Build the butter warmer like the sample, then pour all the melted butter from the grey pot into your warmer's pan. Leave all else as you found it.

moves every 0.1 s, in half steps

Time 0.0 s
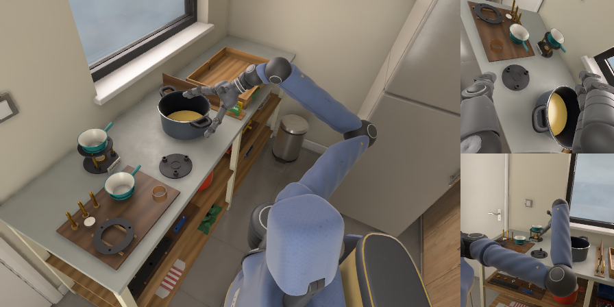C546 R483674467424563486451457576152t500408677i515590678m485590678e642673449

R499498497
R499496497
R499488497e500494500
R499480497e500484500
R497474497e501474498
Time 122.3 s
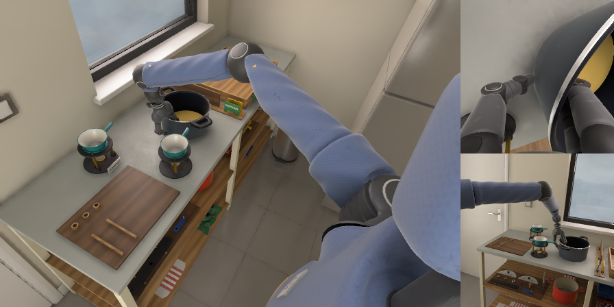C546 R444733504514597520558476578004t500484676i515512678m485511678e521603441

Rt500504500i500495500m500500499
Rt500504500i500495500m500500499
Rt500504500
Rt500508496i500493496m500492497
Rt500517491i500485492m500484494
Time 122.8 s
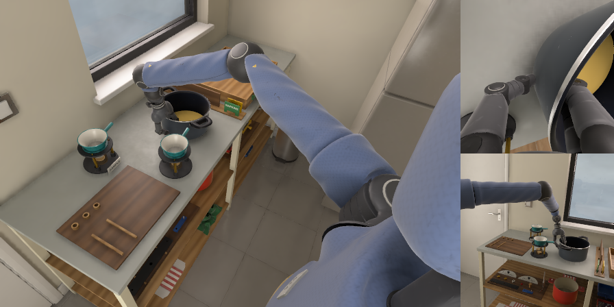C546 R444732503514597520558476578000t500488677i515509679m485511678e521603441

Rt500525486i500479489m500478490
hold
Ri500480490
hold
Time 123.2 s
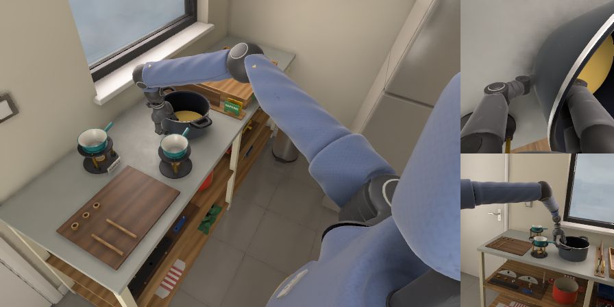C546 R444733503514597519558476578000t500489676i515508678m485509677e521603441

R501492498
hold
hold
hold
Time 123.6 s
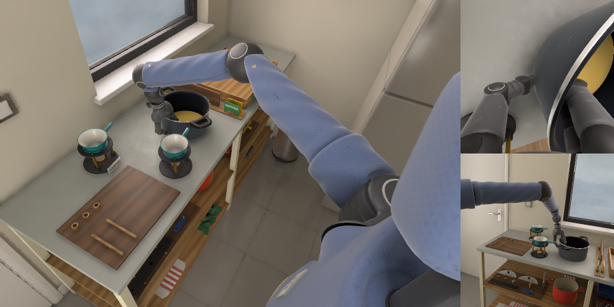C546 R444733503514597519558476578000t500489676i515508678m485508677e521603441

R501484496509500495500
R500474494515500489500
R497462492515500489500
R498452495512500492500
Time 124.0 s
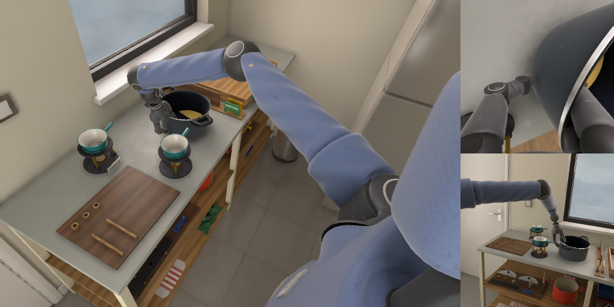C546 R444729503519595526556467576000t500488676i515507678m485508677e518600439

R501434496509500493500
R504418495t500527486i500482491m500483492
R502408494509500495500
R502422494509500493500
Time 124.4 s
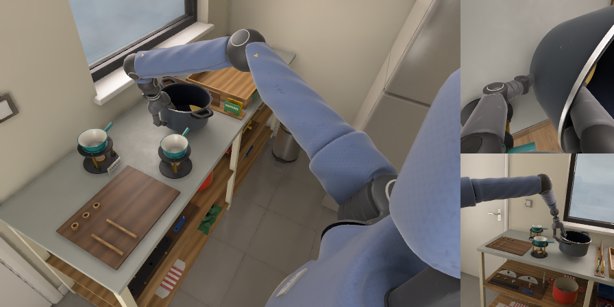C546 R444717503520594528556466576000t500486677i515506677m485507677e521591440

R500454496
hold
hold
hold
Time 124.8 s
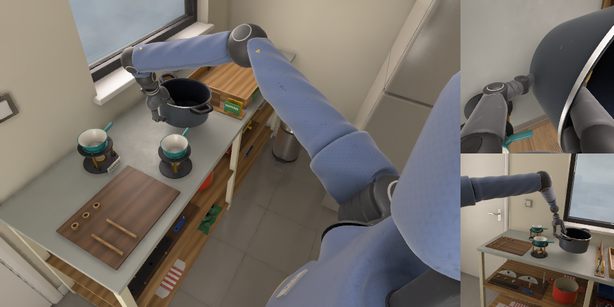C546 R444711503520594528556465576000t500486677i515506678m485507677e521589439

hold
R502486494
R502486494
R504488495t500528485i500483491m500484492
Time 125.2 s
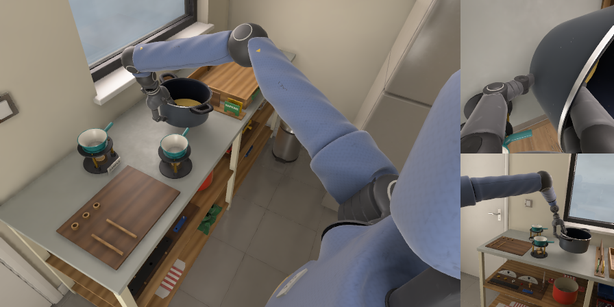C546 R444710503520594528556465576000t500486677i515506678m485507677e522588439

R501490496
hold
hold
hold
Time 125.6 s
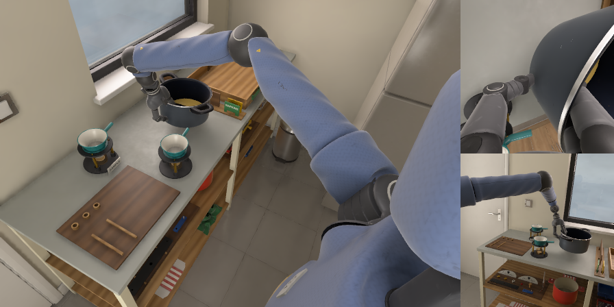C546 R444710503520594528556465576000t500486677i515506678m485507677e522589439

R496460488504506500500
R489428479502510505500e496474494
R484402474500512511500e501462496
R482394469497516512500e509460495
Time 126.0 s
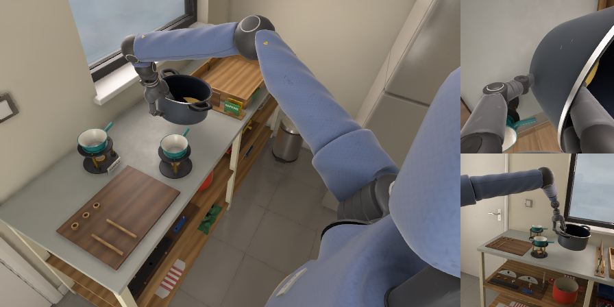C546 R442699500515596523562473573000t500486677i515506677m485507677e527582441

R482390469495516513500e509460495
R479392470495516513500e503444486
R478394468495518513500e501446486
R472396461492516514500e504460489
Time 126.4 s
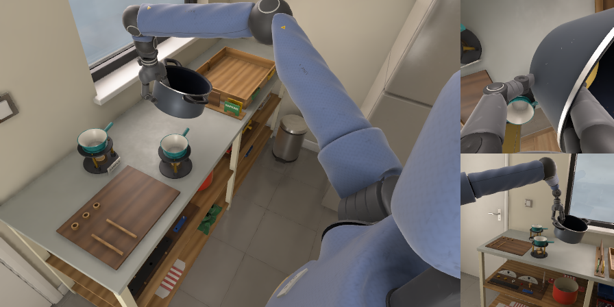C546 R437677494503599514575489566000t500486677i515507678m485507677e535570441

R467406453492516514500e504468491
R460416443492518516500e499460487
R451430433492518516500t500529484m500485493e494466487
R444444424492518514500e494490493
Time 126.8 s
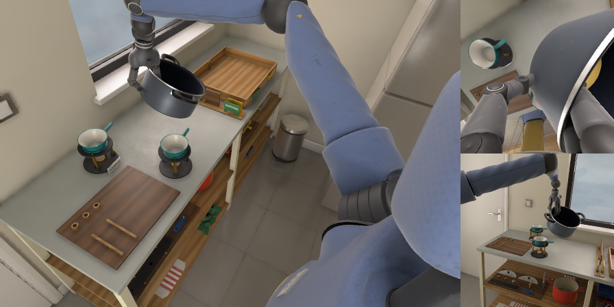C546 R428661482487599504583508555000t500486677i515507678m485507677e542562441

R441460421492518514500e489506500
R439472420492516514500e487512501
R438478417492516514500e487514501
R439480416490516513500e480518501
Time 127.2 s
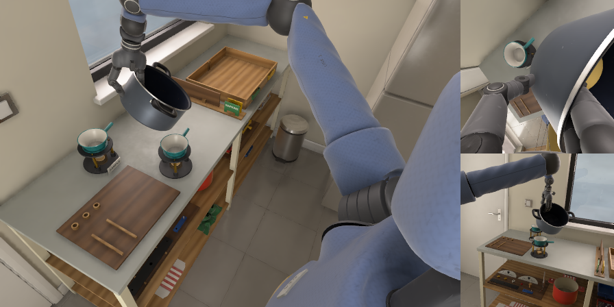C546 R414655464473596498587525542000t500487676i515507678m485507678e546565443

R439480416490514513500e476520501
R439482416490514513500e477530504
R439482416492516514500
R447482423492514516500t500527485i500480490m500483492
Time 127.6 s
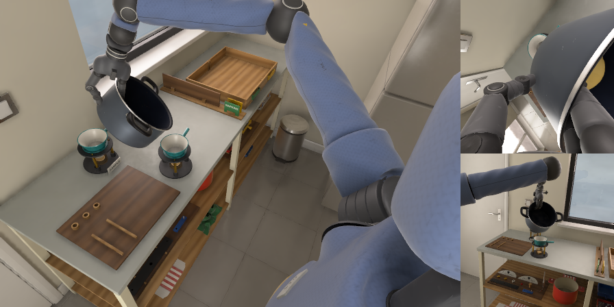C546 R400653446459591494586541529000t500488676i515508678m485508678e546572445

R485480445490510520500
R531480476490506524500
R566480500493502528500
R577480511493498528500
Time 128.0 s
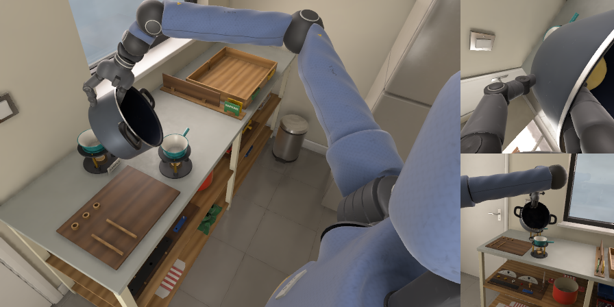C546 R403650440440579490577561520000t500489676i515508678m485508678e565582452

R568484512495496524500
R551486507498498516500t500525486i500479489m500481490
R526488500499498508500
hold
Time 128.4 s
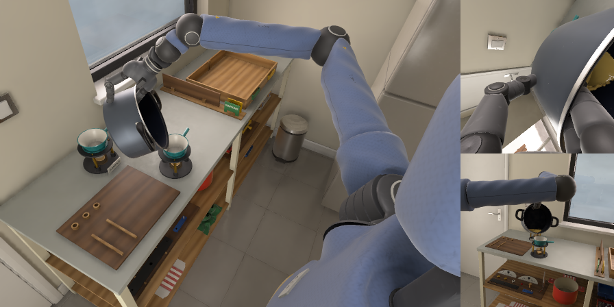C546 R414648442428568486565573518000t500490675i515509679m485509679e585591454

R501492496t500523487i500477488
hold
hold
hold
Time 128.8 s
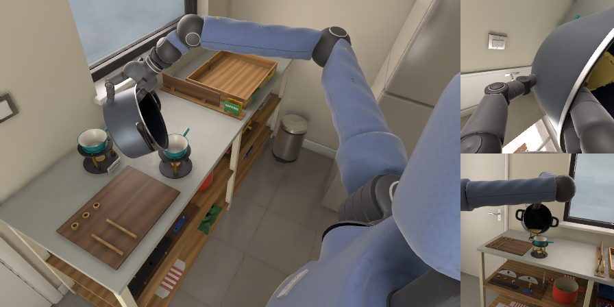C546 R414648442428568486565574518000t500490675i515509679m485509679e586592454

hold
hold
hold
hold
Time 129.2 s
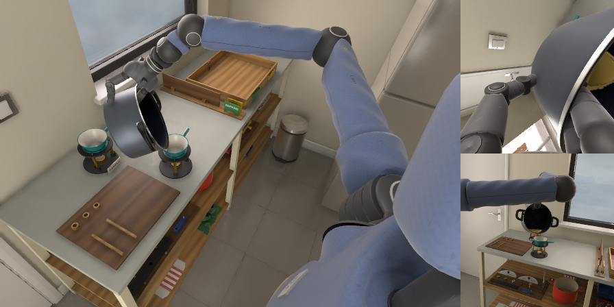C546 R414648442428568486565574518000t500490675i515509679m485509679e586592454

hold
hold
hold
hold
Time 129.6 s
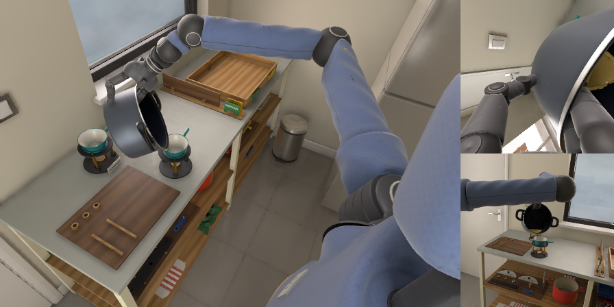C546 R414648442428568486565574518000t500490675i515509679m485509679e586592454

hold
hold
hold
Rm500479489
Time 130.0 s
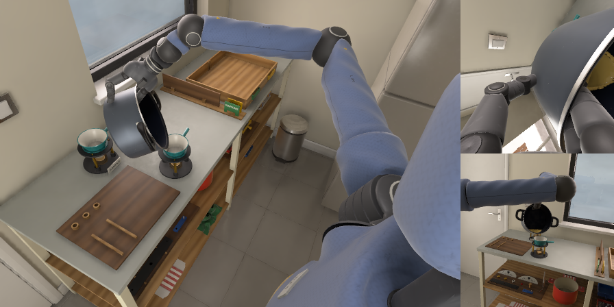C546 R414648442428568486565574518000t500490675i515509679m485509679e586592454

hold
hold
hold
hold
